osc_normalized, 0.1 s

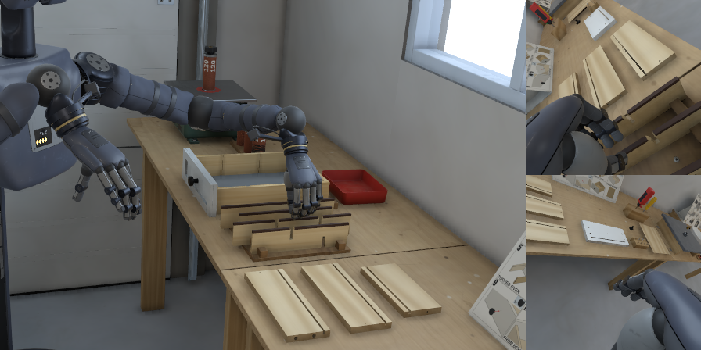R 456 -274 275, 0 0 -100, 100 0 0, 96, tips 15 -12 123, 21 106 124, 4 106 125, -13 107 122, -28 104 102. L 614 285 88, 0 -1 -100, -67 74 0, 12, tips 15 -33 124, 21 -61 125, 4 -61 125, -12 -60 122, -28 -63 109. Camera 1147 -1306 799, -34 87 -35, 92 39 7

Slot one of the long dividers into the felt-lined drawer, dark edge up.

[0.000, 0.000, 0.000, 0.000, 0.000, 0.000, -1.00, 0.000, 0.000, 0.000, 0.000, 0.000, 0.000, 0.000, 0.000, 0.000, 0.000, 0.000, 0.000, 0.000, 0.000, 0.000, 0.001, -0.001, -0.045, 0.000, 0.000, 0.000, 0.92, 0.001, -0.013, 0.000, 0.000, 0.018, 0.001, 0.000, 0.014, 0.001, 0.000, 0.023, 0.000, -0.001, 0.018, 0.000]
